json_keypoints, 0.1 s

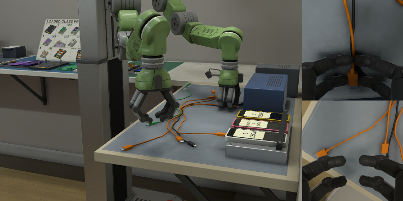R 344 -563 922, 0 1 -100, 77 64 0, 19, tips 18 -17 131, 18 17 131, -18 18 130, -18 -18 131. L 464 -123 847, 0 0 -100, 10 99 0, 0, tips 18 9 131, 18 -7 131, -18 -15 130, -18 16 130. Base. Camera 714 -1482 1251, -37 89 -26, 93 38 -2
{"right": {"points": [343.9, -563.9, 1042.4, 329.1, -575.5, 922.3, 358.8, -550.8, 922.4], "thumb": [18.4, -17.3, 130.6], "index": [18.4, 17.3, 130.7], "middle": [-18.4, 18.0, 130.4], "ring": [-18.4, -17.8, 130.6]}, "left": {"points": [464.7, -123.4, 967.5, 465.5, -113.1, 847.5, 463.4, -133.0, 847.4], "thumb": [18.4, 8.5, 130.8], "index": [18.4, -7.5, 130.8], "middle": [-18.4, -14.6, 130.3], "ring": [-18.4, 16.4, 130.3]}, "base": [0.0, 0.0, 0.000]}

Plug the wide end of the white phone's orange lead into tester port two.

{"right": {"points": [344.1, -563.9, 1042.2, 329.2, -575.7, 922.1, 359.2, -550.8, 922.3], "thumb": [18.4, -18.1, 130.6], "index": [18.4, 17.2, 130.8], "middle": [-18.4, 17.7, 130.3], "ring": [-18.4, -18.0, 130.2]}, "left": {"points": [464.4, -122.9, 965.6, 464.9, -112.5, 845.6, 462.9, -132.4, 845.5], "thumb": [18.4, 5.5, 130.4], "index": [18.4, -2.9, 130.3], "middle": [-18.4, -14.9, 130.3], "ring": [-18.4, 16.5, 130.3]}, "base": [0.2, 0.0, 0.000]}
